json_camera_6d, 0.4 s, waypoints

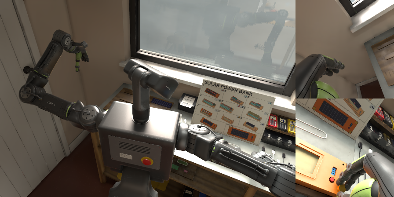R 527 355 1120, -2 77 64, 58 -51 63, 7, tips 14 37 124, 24 59 126, 6 58 125, -10 43 56, -22 42 51. L -368 -190 1215, -3 79 62, -24 59 -77, 96, tips 15 12 123, 21 -106 124, 4 -106 125, -13 -107 122, -28 -104 102. Base. Camera 1006, 3 -79 -62
{"right": {"position": [0.527, 0.355, 1.120], "rotation": [-0.816, -0.383, 0.433, 0.578, -0.515, 0.634], "gripper": 0.007, "thumb": [0.014, 0.037, 0.124], "index": [0.024, 0.059, 0.126], "middle": [0.006, 0.058, 0.125], "ring": [-0.010, 0.043, 0.056], "little": [-0.022, 0.042, 0.051]}, "left": {"position": [-0.368, -0.190, 1.215], "rotation": [0.971, 0.166, -0.173, -0.238, 0.595, -0.768], "gripper": 0.096, "thumb": [0.015, 0.012, 0.123], "index": [0.021, -0.106, 0.124], "middle": [0.004, -0.106, 0.125], "ring": [-0.013, -0.107, 0.122], "little": [-0.028, -0.104, 0.102]}, "base": [0.000, 0.000, 0.000]}

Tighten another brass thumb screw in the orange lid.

{"right": {"position": [0.525, 0.353, 1.122], "rotation": [-0.220, -0.615, 0.758, 0.975, -0.136, 0.173], "gripper": 0.000, "thumb": [0.018, 0.047, 0.121], "index": [0.022, 0.049, 0.123], "middle": [0.006, 0.052, 0.123], "ring": [-0.010, 0.043, 0.056], "little": [-0.021, 0.042, 0.051]}, "left": {"position": [-0.369, -0.189, 1.214], "rotation": [0.971, 0.166, -0.172, -0.238, 0.595, -0.768], "gripper": 0.096, "thumb": [0.015, 0.012, 0.123], "index": [0.021, -0.106, 0.124], "middle": [0.004, -0.106, 0.125], "ring": [-0.013, -0.107, 0.122], "little": [-0.028, -0.104, 0.102]}, "base": [0.000, 0.000, 0.000]}
